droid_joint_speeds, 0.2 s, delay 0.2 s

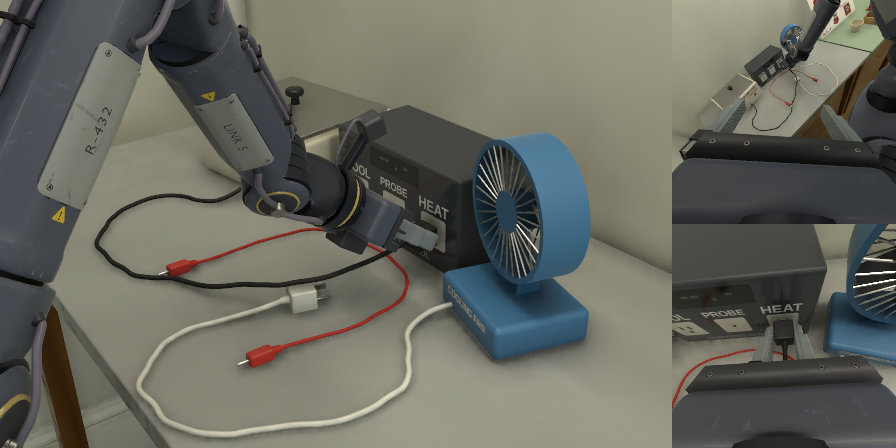R joints -20 44 -20 104 55 -30 139, 629 -230 886, 76 -28 -58, -34 -94 0, 27. L joints 0 -33 -15 109 32 78 82, 286 233 1211, 51 -73 -46, -86 -38 -34, 110. Torso joints 460. Camera -118 -667 1347, 71 53 -46, 58 -82 -4

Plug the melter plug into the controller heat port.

[-0.01, -0.02, 0.01, 0.04, -0.02, -0.02, 0.02, 1.00, 0.00, 0.00, 0.00, 0.00, 0.00, 0.00, 0.00, 0.00, 0.000]
